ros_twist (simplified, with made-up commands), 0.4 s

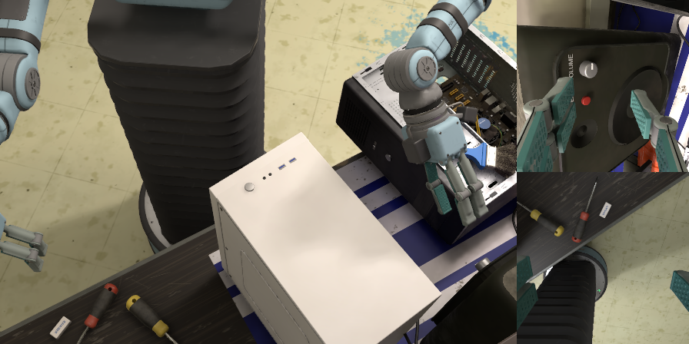R 553 -212 1126, 0 0 -100, 0 -100 0, 120. L 424 504 1173, 61 44 -66, -49 -44 -75, 55. Camera 845 230 2023, -47 -4 -88, -9 100 0

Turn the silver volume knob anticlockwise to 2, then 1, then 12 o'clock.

right_twist: {linear: {x: 0.000, y: 0.000, z: 0.000}, angular: {x: 0.00, y: 0.00, z: 0.00}}
right_gripper: {position: 0.120}
left_twist: {linear: {x: 0.039, y: 0.043, z: -0.046}, angular: {x: 0.60, y: -0.34, z: -0.23}}
left_gripper: {position: 0.051}
